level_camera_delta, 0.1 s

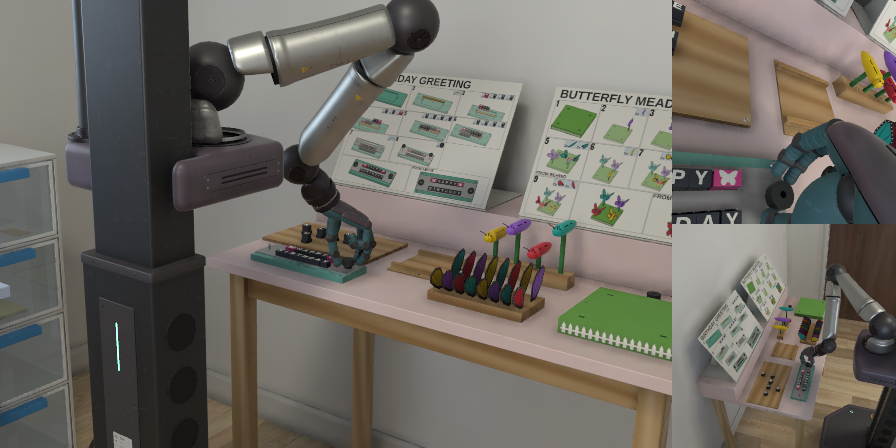R 33 552 1714, 0 100 1, 91 0 41, 29, tips 15 25 125, 23 69 125, 7 69 126, -10 40 66, -22 39 60. Base. Camera 589, 0 27 96, 100 -2 0

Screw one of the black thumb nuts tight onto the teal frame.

R499499500501429499499t501500500i500501500m500501500r500500500l500500500 B500500500
